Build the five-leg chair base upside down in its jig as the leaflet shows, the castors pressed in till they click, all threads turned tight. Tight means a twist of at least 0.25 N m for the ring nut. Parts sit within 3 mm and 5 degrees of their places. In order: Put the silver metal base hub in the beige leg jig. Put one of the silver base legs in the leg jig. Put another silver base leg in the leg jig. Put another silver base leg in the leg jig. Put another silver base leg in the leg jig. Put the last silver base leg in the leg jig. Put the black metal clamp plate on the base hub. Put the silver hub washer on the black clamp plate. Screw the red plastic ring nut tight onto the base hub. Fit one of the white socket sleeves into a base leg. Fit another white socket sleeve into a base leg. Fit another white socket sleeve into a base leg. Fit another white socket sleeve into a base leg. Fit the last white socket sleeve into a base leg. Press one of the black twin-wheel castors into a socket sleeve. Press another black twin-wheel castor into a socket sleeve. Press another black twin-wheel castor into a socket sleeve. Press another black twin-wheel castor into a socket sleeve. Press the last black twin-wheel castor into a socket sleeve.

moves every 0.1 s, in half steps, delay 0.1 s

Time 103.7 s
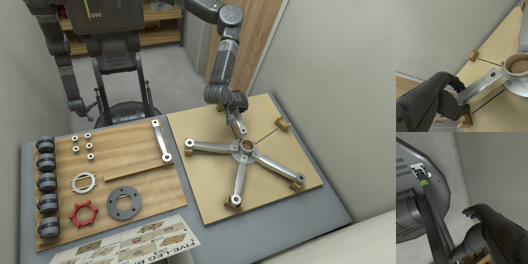C557 R370824487531554578435572476096t515488623i521606624m504606625r488607622l472604602e358712495 L564709412505596527406514468028t514475624i524432625m507432625r490457556l478458551e547641465

L502504496499498502500
L505514493
L505520493499498502500
L502520496
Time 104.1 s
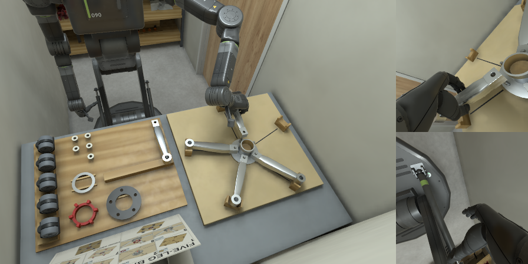C557 R370824487531554578435572476096t515488623i521606624m504606625r488607622l472604602e358712495 L565711411504596527406513467028t514475624i524432625m507432625r490457556l478458551e546642465

L498516499
L498510499
L499504497
L499504497t503475493m499511496
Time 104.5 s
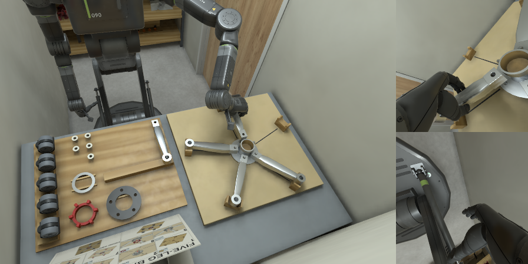C557 R370824487531554578435572476096t515488623i521606624m504606625r488607622l472604602e358712495 L565715411503596527406512467028t514475624i524432625m507432625r490457556l478458551e545645464

L498504499
L498504499
L498504499
L498506499
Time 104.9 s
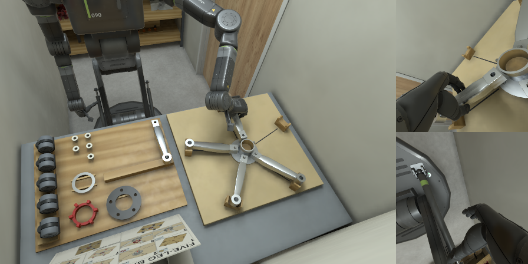C557 R370824487531554579435572476096t515488623i521606624m504606625r488607622l472604602e358712495 L565717411503596527406512467028t515475625i524432625m507432625r490457556l478458551e545646463

hold
hold
hold
L498502499497500501500
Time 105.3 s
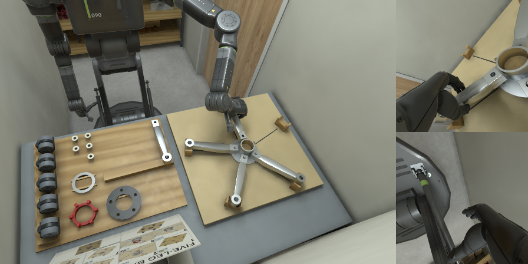C557 R370824487531554579435572476096t515488623i521606624m504606625r488607622l472604602e358712495 L565718411503596527406512467028t515475625i524432625m507432625r490457556l478458551e545646463

L498508499495502502500
L497512501496502500500
L497514501496500498500
L498518499
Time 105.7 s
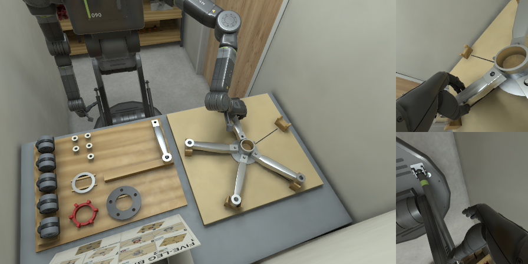C557 R370824487531554578435572476096t515488623i521606624m504606625r488607622l472604602e358712495 L565720411503597524406511468028t515475625i524432625m507432625r490457556l478458551e545647464

L498516499498500499500
L498514499
L498510499498500499500
hold
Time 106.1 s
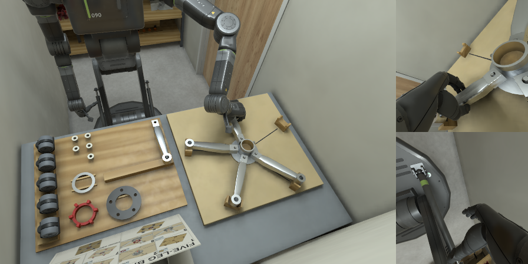C557 R370824487531554579435572476096t515488623i521606624m504606625r488607622l472604602e358712495 L565725411503597522406511467028t515475625i524432625m507432625r490457556l478458551e545649464

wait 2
L498498499t501487497i499507498m499505498
Lt499500500i500501500m500501500
Lt500501500i500499500m500499500
Lt500501500i500498500m500498500
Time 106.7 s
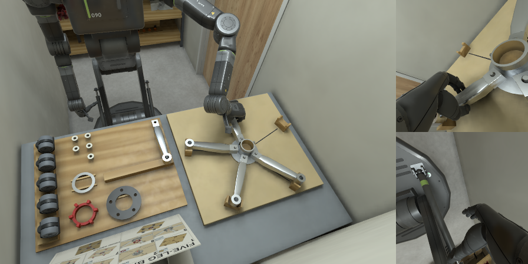C557 R370824487531554578435572476096t515488623i521606624m504606625r488607622l472604602e358712495 L565725411503597522406511467032t515478625i524431625m506431625r490457556l478458551e545650464

Lt500501500i500498500m500498500
Lt500502500i500497500m500497500
Lt500504499i500497500m500496500r500502503l500501503
Lt500502499m500498500r500501503
Lr500502506l501502506
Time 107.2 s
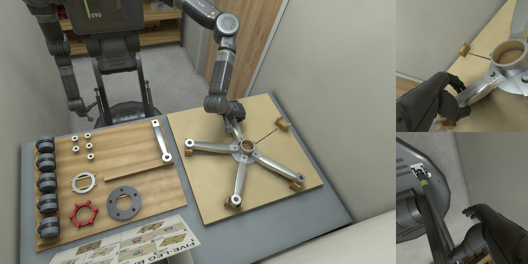C557 R370824487531554578435572476096t515488623i521606624m504606625r488607622l472604602e358712495 L565725411503597522406511467039t514481624i524427625m506427625r490458558l478459553e545650464

Lr500500504l500501503
L498488499r500500504l500500503e504486502
L498468499t501499500r500500502l500500502
L496444494500506500500r500500502
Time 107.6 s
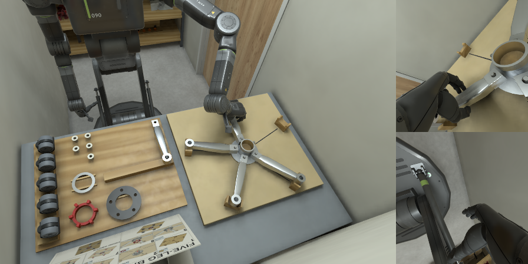C557 R370824487531554578435572476096t515488623i521606624m504606625r488607622l472604602e358712495 L565723411504597522406511467038t515480624i524427625m506427625r490459563l478460557e545649464

L495424487500516500500r500500502
L490432474500530500500l501500501
L483456460500546500500r500501501
L480478452501558498500e505480504
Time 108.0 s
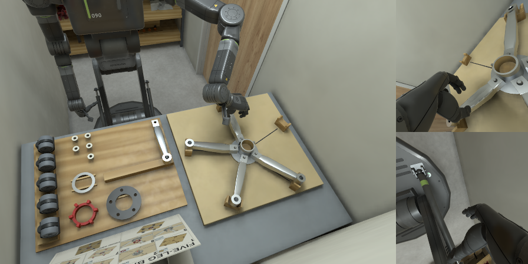C557 R370824487531554578435572476096t515488623i521606624m504606625r488607622l472604602e357713495 L564710407507598521402511483038t515480624i524427625m506427625r490459565l479460559e548642467

L479490449501560498500l500501501e504482506
L479492449500560500500e505486509
L479490449498562499500e508488512
L478492451498560499500e508490512
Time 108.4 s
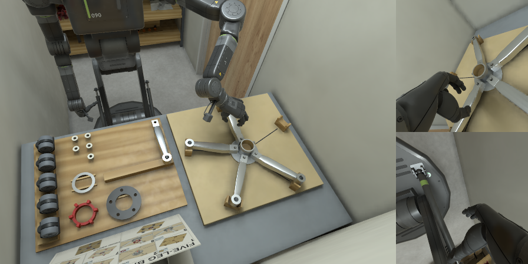C557 R370824487531554579435572476096t515488623i521606624m504606625r488607622l472604602e357712495 L560707396516597516405511527038t515480624i524427625m506427625r490460566l478461560e548638468

L476492450500560500500
L476492450498560499500
L475494452498560499500
L472496453500560500500
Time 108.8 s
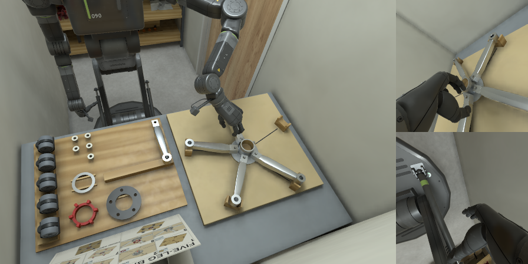C557 R370824487531554578435572476096t515488623i521606624m504606625r488607622l472604602e357713496 L555706385522597507426512566038t515480624i524427625m506427625r490460566l478461560e550637470

L472496455499560502500e504492506
L471496457497560501500
L470494459497560501500
L467496461500560500500
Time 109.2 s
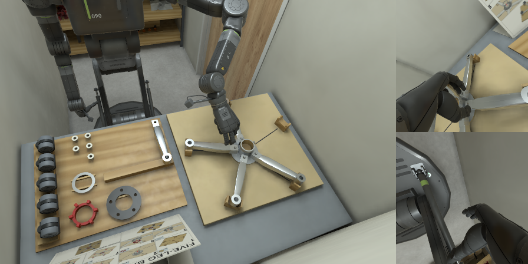C557 R370824487531554578435572476096t515488623i521606624m504606625r488607622l472604602e357713496 L549705376523597496462512592038t515480624i524427625m506427625r490460566l478461560e551636472

L463498464500560500500
L459500469499560502500e495486491
L457498473499558502500
L457498479497558501500
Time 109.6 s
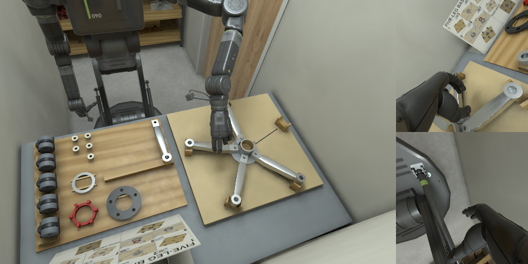C557 R370824487531554579435572476096t515488623i521606624m504606625r488607622l472604602e357713495 L540705368518597486511512599038t515480624i524427625m506427625r490460566l478461560e550633470

L454500484498554499500
L452500490498552499500
L443500497500556500500
L432502505500560500500
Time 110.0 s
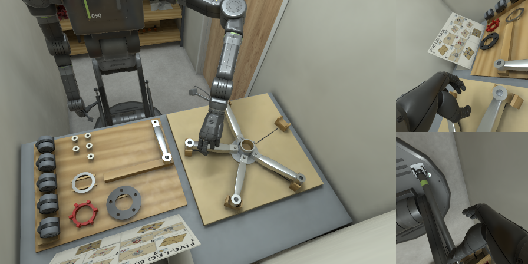C557 R370824487531554578435572476096t515488623i521606624m504606625r488607622l472604602e357713495 L531705365512597480543513589038t515480624i524427625m506427625r490460566l478461560e549635468

L419502515499562502500
L408504525499562502500
L400506539500560500500e493522495
L393510550500554500500e495512496
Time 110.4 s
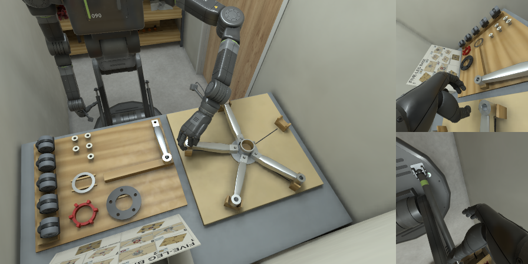C557 R370824487531554578435572476096t515488623i521606624m504606625r488607622l472604602e357713495 L513706369502597476577514562038t515480624i524427625m506427625r490460566l478461560e547644467

L398518554500544500500e496514498
L410526552500534500500e495514496
L430526541500524500500
L450524530502514501500
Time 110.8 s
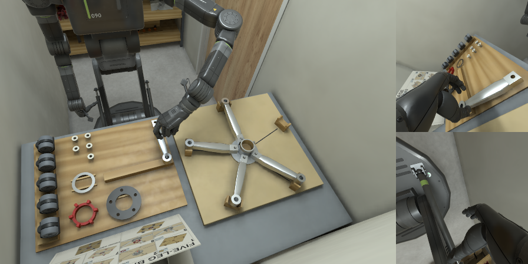C557 R370824487531554578435572476096t515488623i521606624m504606625r488607622l472604602e357713495 L492710380495597476592514536038t515480624i524427625m506427625r490460566l478461560e546647466

L474518515502506501500
L492514503
L501510498
L501506498
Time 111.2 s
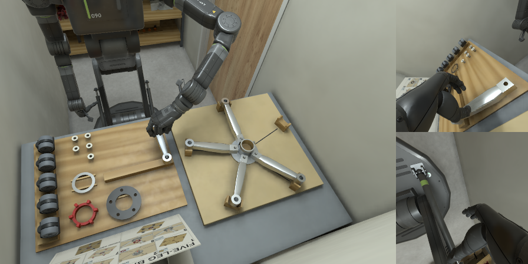C557 R370824487531554578435572476096t515488623i521606624m504606625r488607622l472604602e357713495 L487714383494597477594513532038t515480624i524427625m506427625r490460566l478461560e546649465

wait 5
L501500498
hold
hold
hold
L500512500
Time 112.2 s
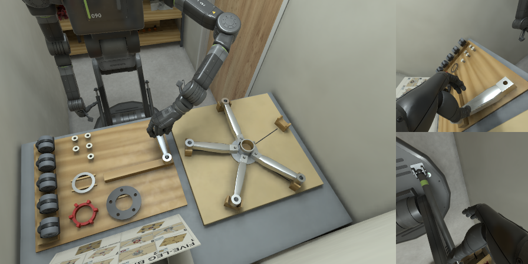C557 R370824487531554578435572476096t515488623i521606624m504606625r488607622l472604602e357713495 L488715383494597477594514532038t515480624i524427625m506427625r490460566l478461560e545650465

L499526502
L499538502
L499546502
L499546502499502502500
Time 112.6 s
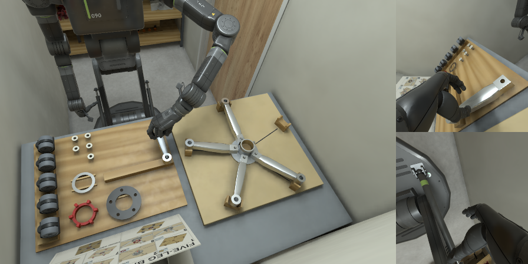C557 R370824487531554578435572476096t515488623i521606624m504606625r488607622l472604602e357713495 L488720383494597477594514532038t515480624i524427625m506427625r490460566l478461560e545653465

L498542499
L498534499500500500500
L500522500e495506496
L501510498
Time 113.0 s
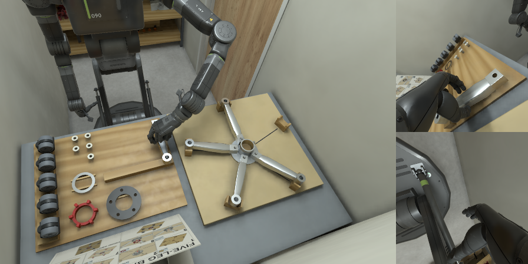C557 R370824487531554578435572476096t515488623i521606624m504606625r488607622l472604602e357713495 L487729383493597477594514531038t515480624i524427625m506427625r490460566l478461560e543659465

hold
L498500499
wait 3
Lt500496500i500505500m500505500
hold
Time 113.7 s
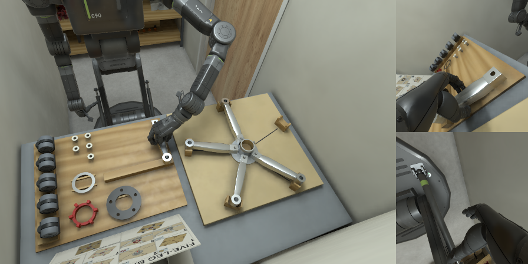C557 R370824487531554578435572476096t515488623i521606624m504606625r488607622l472604602e357713495 L488730383493597477594514531037t515479624i524427625m506427625r490460566l478461560e542659465

Lt500496500i500505500m500505500
Lt500501500m500505500
Lt500493499i499504499m500503499l500500499
Lt501483496i499508498m500506497r500500497l501500497
Lt502474493i499511497m499509496
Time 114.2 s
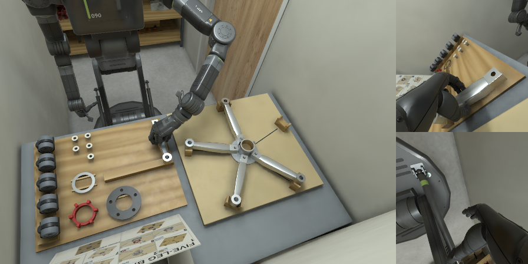C557 R370824487531554578435572476096t515488623i521606624m504606625r488607622l472604602e357713495 L487730383493597477594514531030t515477624i524432625m506432625r490460566l478461559e542659465

Lt502476493m499510496r500500497l501499497
L500488500t502476493i498513497m499512496r500500497l501499497
L501470498r500500497
L507446499500496500500r500500497l500500498
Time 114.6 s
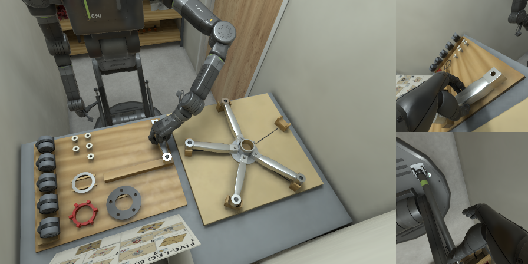C557 R370824487531554579435572476096t515488623i521606624m504606625r488607622l472604602e357713495 L488729383493597477594514531028t515476624i524433626m506433625r490460561l479460555e543658465

L521424502500490500500
L545418507500480500500i499512496m500510496r500499497l500500498e535442535
L574424510498466499500e541436551
L597438512498454499500
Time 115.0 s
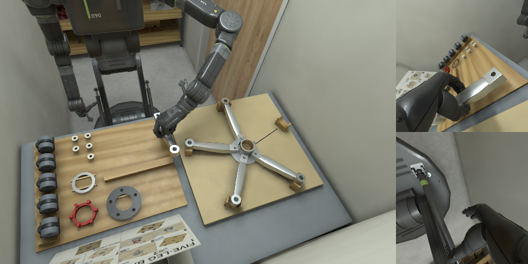C557 R370824487531554579435572476096t515488623i521606624m504606625r488607622l472604602e357713495 L495714384496597477590514541028t515476624i523433625m506433625r490459558l479460553e548650469

L607458514500450500500r499499499l500499499
L612470514500448500500
L614480515500446500500
L614484513499446497500r500499499l500499499e516470553
